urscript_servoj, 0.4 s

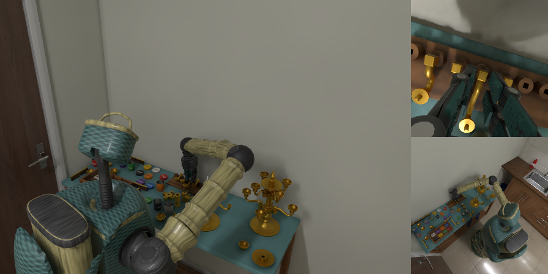R joints 113 2 65 88 -74 -64 68, 736 236 67, 17 4 -98, 21 -98 0, 22. Torso joints 518. Camera -463 -869 1174, 68 57 -46, 66 -75 4
servoj([1.9738, 0.0310, 1.1311, 1.5339, -1.2910, -1.1216, 1.1846])
rq_move(204)
set_torso([0.518])

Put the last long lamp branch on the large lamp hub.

servoj([1.9632, 0.0276, 1.1200, 1.5387, -1.3065, -1.1055, 1.1964])
set_torso([0.517])
